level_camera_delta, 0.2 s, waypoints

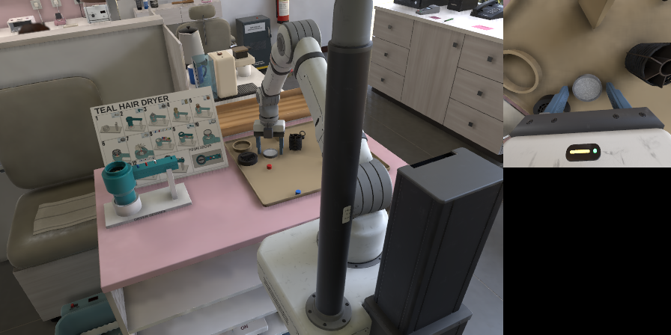R 23 750 1218, 0 100 -1, 99 0 -16, 72. Base. Camera 771, -4 56 83, 100 6 0

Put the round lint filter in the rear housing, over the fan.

R500500500500500500474 B500500500
